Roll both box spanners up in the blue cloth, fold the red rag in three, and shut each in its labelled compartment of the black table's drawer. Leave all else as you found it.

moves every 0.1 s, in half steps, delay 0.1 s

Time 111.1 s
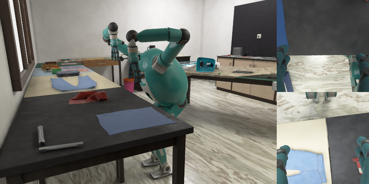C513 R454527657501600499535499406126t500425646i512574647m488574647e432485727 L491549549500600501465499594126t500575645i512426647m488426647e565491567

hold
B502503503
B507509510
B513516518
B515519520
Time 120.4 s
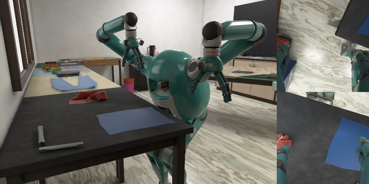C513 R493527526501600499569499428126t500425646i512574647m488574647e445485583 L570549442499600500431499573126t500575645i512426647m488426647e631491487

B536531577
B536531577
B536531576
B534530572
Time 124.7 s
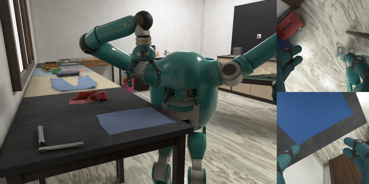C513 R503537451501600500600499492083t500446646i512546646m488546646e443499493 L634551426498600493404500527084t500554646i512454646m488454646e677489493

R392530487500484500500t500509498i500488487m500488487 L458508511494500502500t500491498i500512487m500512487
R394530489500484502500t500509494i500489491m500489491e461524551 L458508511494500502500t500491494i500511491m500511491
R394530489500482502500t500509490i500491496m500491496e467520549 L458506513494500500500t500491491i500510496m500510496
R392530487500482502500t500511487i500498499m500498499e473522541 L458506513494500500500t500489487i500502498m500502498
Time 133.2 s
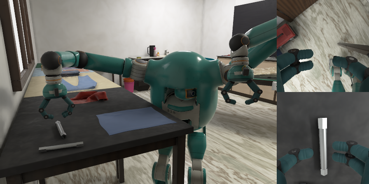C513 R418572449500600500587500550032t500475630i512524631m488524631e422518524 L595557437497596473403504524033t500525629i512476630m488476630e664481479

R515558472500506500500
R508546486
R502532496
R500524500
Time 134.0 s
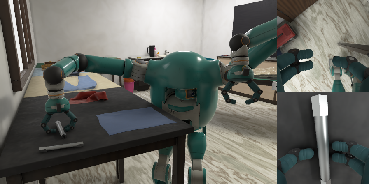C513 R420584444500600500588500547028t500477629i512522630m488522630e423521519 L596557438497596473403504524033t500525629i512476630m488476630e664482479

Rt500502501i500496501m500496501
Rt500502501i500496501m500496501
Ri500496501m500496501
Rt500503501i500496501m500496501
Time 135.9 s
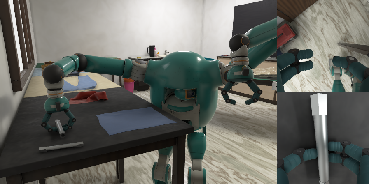C513 R420582444500600500588499547014t500483628i512515630m488515630e423521519 L595557437497596473403504524033t500525629i512476630m488476630e664482479

R504424500
R522428499498494502500
R546444499498486502500i500489494m500489494
R574466500498478502500
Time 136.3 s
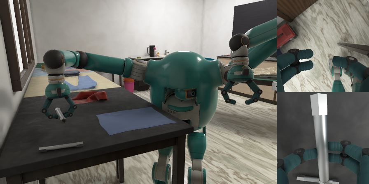C513 R424568444500600499587501550014t500483628i512515630m488515630e423518519 L595557437497596473403504524033t500525629i512476630m488476630e664482479

R594482501496474504500e504486496
R604490501496470504500e504490492
R608488501496470502500e506492482
R608490501496470502500e511490472
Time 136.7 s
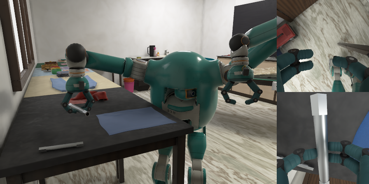C513 R444564444497600496575505566014t500483628i512515629m488514629e424515518 L595557437497596473403504524033t500525629i512476630m488476630e664482479

R606490499496470502500
R606490501498468502500
R608490501496468504500
R608488501496468504500
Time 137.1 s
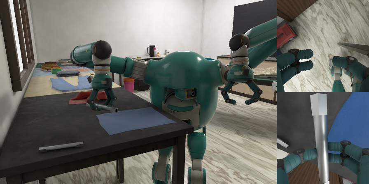C513 R467561444496600492558509581014t500483628i512515629m488514629e427514511 L595557437497596473403504524033t500525629i512476630m488476630e664482479

R608488499496470502500
R604490499496472502500e536486441
R596492501496472502500e538486445
R572492502498478502500e529490459
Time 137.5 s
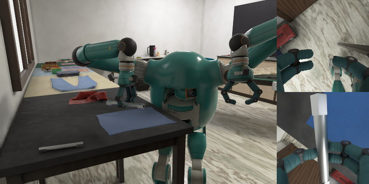C513 R490559444495599488538513592014t500483628i512514629m488514629e433512499 L595557437497596473403504524033t500525629i512476630m488476630e664481479

R546496501500486500500e519498472
R522496499e510498486
Re502498498
hold
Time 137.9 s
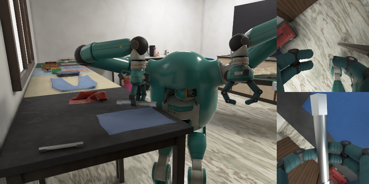C513 R499558444496599487530514594014t500483628i512514629m488514629e438511492 L595557437497596473403504524033t500525629i512476630m488476630e664482479

hold
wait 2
L500500498
L502496494498498502500
L506490484496498504500
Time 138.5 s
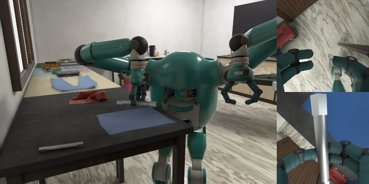C513 R499558444496599487530514594014t500483628i512514629m488514629e438510492 L595557437497596473403504524033t500525629i512476630m488476630e664482479

L513482472496496506500e516510504
L519476461494494508500e522514507
L523470451492492510500e528524505
L532468443492490512500e534534501
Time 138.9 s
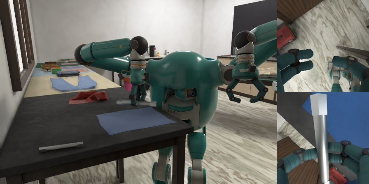C513 R499558444496599487530514594014t500483628i512514629m488514629e438510492 L598553432494595469402501521033t500525629i512476630m488476630e668484480

L540468437492490512500e536540499
L546470431492490514500e536546495
L550476429492490514500
L552484427494490512500
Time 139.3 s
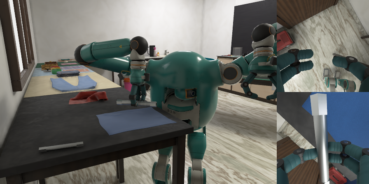C513 R499558444496599487530514594014t500483628i512514629m488514629e438510492 L606547418487592464401492514033t500525629i512476630m488476630e676493480

L552494425498492510500e523558477
L550504427500494508500e517562466
L544516429500496506500e511562458
L534524429502498504500
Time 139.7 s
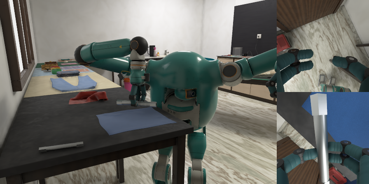C513 R499558444496599487530513594014t500483628i512514629m488514629e438510492 L616545402481590461402484509033t500525629i512476630m488476630e681507474

L520532431504500502500e490558444
L510538436506502498500e482548443
L500536440506506494500e472540439
L490534444506508492500e466530441
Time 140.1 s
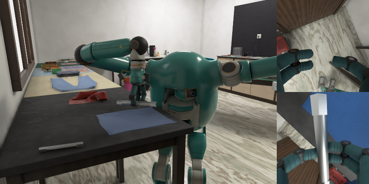C513 R499558444496599487530514594014t500483628i512514629m488514629e438510492 L621552387480591464402482509033t500525629i512476630m488476630e680519463

L483532450506508488500e461522445
L479524455504508486500e457508449
L475520461504510486500e457502455
L477514465502510486500e459498461
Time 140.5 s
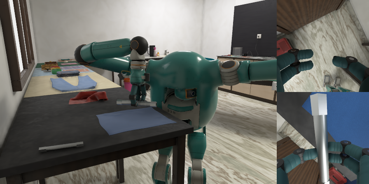C513 R499558444496599487530514594014t500483628i512514629m488514629e438510492 L617558376485594470402489515033t500525629i512476630m488476630e671524450

L479508471502508486500e463500467
L481502475500508486500e465496471
L484502482500506488500e469494475
L490500488500504492500e480496485
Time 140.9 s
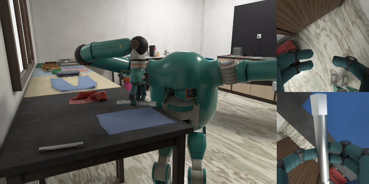C513 R499558444496599487530514594014t500483628i512514629m488514629e438510492 L613560369493596473402499522033t500525629i512476630m488476630e663523443

L494500492500502494500e488494494
L496500496e494494498
Le498498500
hold
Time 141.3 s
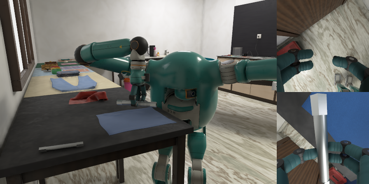C513 R499559444496599487530513594014t500483628i512514629m488514629e438510492 L611560367497596473403504524033t500525629i512476630m488476630e659522440

hold
hold
B500500498
B500500491
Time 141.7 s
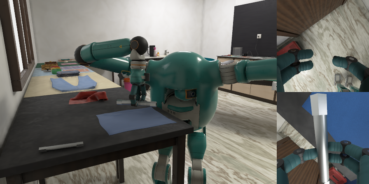C513 R499558444496599487530514594014t500483628i512514629m488514629e438511492 L611560367497596473403504524033t500525629i512476630m488476630e659522440

Rt500512495i500488493 B500500482
B500500472
B500500463
B501500454
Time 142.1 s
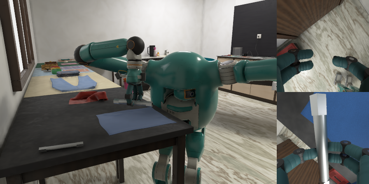C513 R494558447495599487535514593014t500483629i512514629m488514629e436511498 L602560365496596473404504528033t500525629i512476630m488476630e654522436

B501500447
Rt500514492i500490496 B501500439
B501500434
B501500428
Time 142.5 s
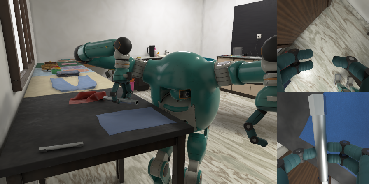C513 R479558459493599488549514586014t500482630i512513628m488513628e430511518 L574560361492596474410504543033t500525629i512476630m488476630e636522423

B501500424
B501500421
B501500419
Rt500515491i500491496m500492497 B501500419
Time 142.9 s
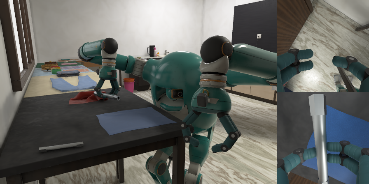C513 R462558480491599490567514573014t500482630i512513628m488513628e427511549 L532560363486596477422504562033t500525629i512476630m488476630e606522409

B501500420
B501500420
B501500422
B501500427
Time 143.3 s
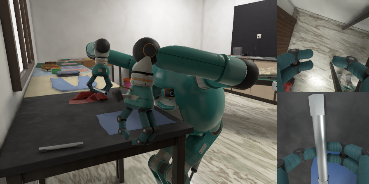C513 R449558506489599492583514555014t500482630i512513628m488513628e432511581 L489560376481596481439504579033t500525629i512476630m488476630e572522402

Rt500515489 B501500433
B501500437
B501500445
B500500453
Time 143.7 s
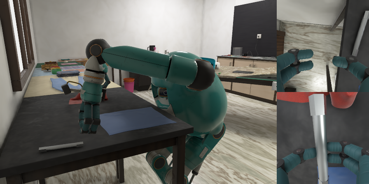C513 R443558530487599495592514536014t500482630i512513628m488513628e442511607 L455560395477596485457504590033t500525629i512476630m488476630e541522403

B500501460
B500501469
B501500478
B501500488
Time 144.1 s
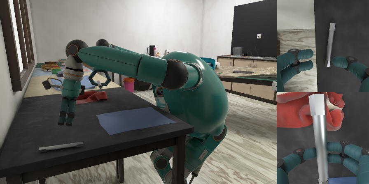C513 R443558545487599496596514525014t500482630i512513628m488513628e451511621 L437560409476596488469504595033t500525629i512476630m488476630e524522407

hold
hold
Ri500492497
hold
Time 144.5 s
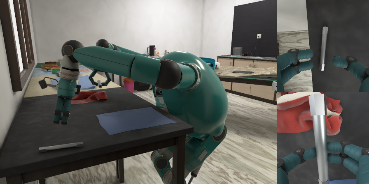C513 R442558547487599497596514523014t500482630i512513628m488513628e452511623 L434560411475596488471504595033t500525629i512476630m488476630e521522407

hold
L498520500502502492500
L496542498506502484500
L494566498511502476500
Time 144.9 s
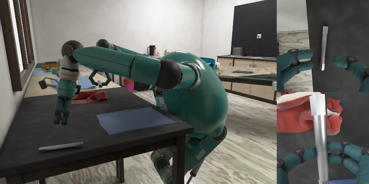C513 R442558547487599497596514523014t500482630i512514629m488514629e452511623 L434562411477597489471504596033t500525629i512476630m488476630e520522408

L492580500515504472500
L494578500513504474500
L496564498508504482500
L498544500504502490500
